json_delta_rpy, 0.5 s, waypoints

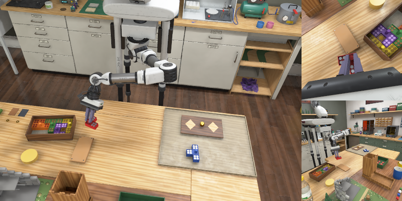R 709 -192 117, 48 -16 -86, -34 -94 -1, 13. Base. Camera 1599 209 1137, -73 -6 -68, -12 99 3

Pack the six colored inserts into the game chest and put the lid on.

{"arm": {"position": {"x": 30.4, "y": -153.8, "z": -1.7}, "rotation": {"roll": -0.5, "pitch": -0.3, "yaw": -35.8}, "grip": 0.00}, "base": {"forward": 0.1, "left": 0.0, "turn_left": 0.0}}
